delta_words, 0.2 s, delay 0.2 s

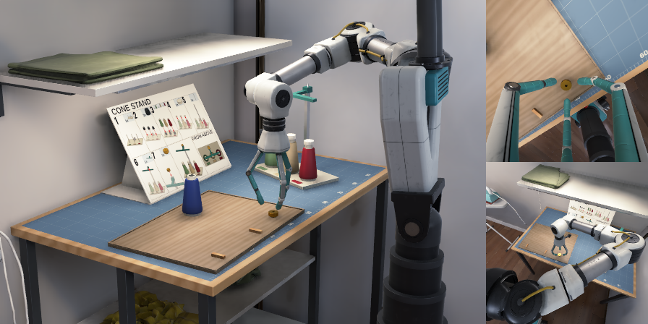R 82 722 1965, 1 100 0, 98 -1 -18, 51, tips 0 -32 199, 28 16 199, -27 16 200. Camera 772, 0 30 96, 100 0 0

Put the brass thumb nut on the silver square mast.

R left 1 down 5 near 4 ccw 1 tipleft 1 open 1t500501501i500500500m500500500
